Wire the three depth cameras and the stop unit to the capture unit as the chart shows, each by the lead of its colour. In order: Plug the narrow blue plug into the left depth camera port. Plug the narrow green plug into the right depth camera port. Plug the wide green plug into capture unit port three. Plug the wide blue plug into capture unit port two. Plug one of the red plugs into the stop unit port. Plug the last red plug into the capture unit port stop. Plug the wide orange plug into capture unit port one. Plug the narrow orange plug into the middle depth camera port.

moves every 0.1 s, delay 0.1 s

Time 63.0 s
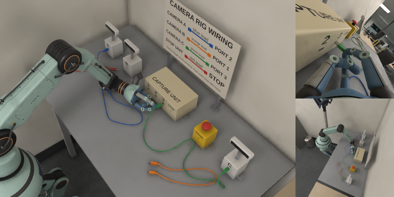C550 R505779471585510448449490415014t500528601i505506645m494505646e421701465

R503501502
R503501502500499500500
R504501503499498500500
R504501504499497500500
R505501505
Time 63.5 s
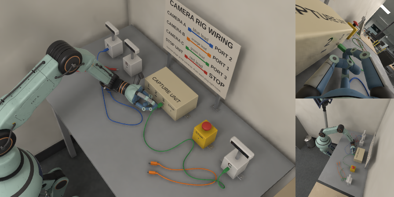C550 R506780472585510449450489414016t500528600i505508645m494507646e422702465

R507500506
R508500507
R508499507
R507500506
hold
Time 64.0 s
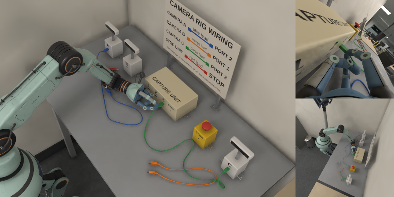C550 R508780474586510449450489414021t500528601i505513646m493512647e422704466

hold
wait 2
R502499500
R500499497
R498500495
R497500495
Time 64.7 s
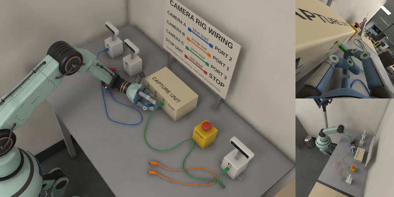C550 R508780473586510450451489414018t500528600i505510646m493509646e422703465

R498500496
R499500498
hold
hold
Ri509505500m491505500
hold
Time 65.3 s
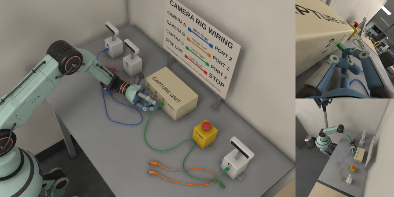C550 R507780472586510450451489413013t500528600i505505645m494504645e422702465

Rt500500501i508505499m492505499
Ri508504501m491505501
Rt500500502i502500501m498502501
Ri500498502m500500502
Rm503498502
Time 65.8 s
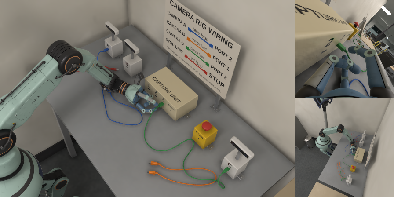C550 R507780471586510450451489413027t500529602i515510645m484510645e422702465

hold
hold
hold
R496499503
R491499507
R487497510
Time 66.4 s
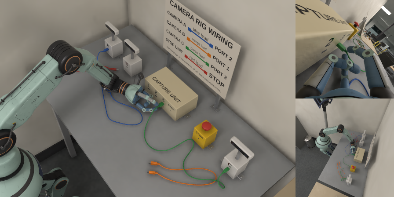C550 R506780472586510450451489413024t500529603i513508646m487508647e422702465

R486494511500499501500
R486490509501495504500
R486487505503491509500
R484486504506486514500
R482488504507482517500
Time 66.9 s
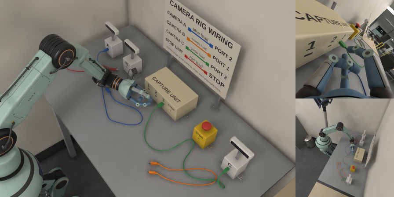C550 R499776477589516457459488410023t500529602i513508646m487507647e416693465

R480490504509481519500
R479492505510481520500
R478494506510482520500
R478496506510482520500
R478497507510482521500
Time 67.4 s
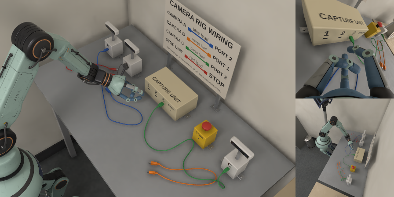C550 R488772481586551494495496400023t500529603i513508646m487507647e405668447

R477497507509482522500
R477498508508482521500
R477500509507481522500
R478502509505482523500
R479503509503482523500
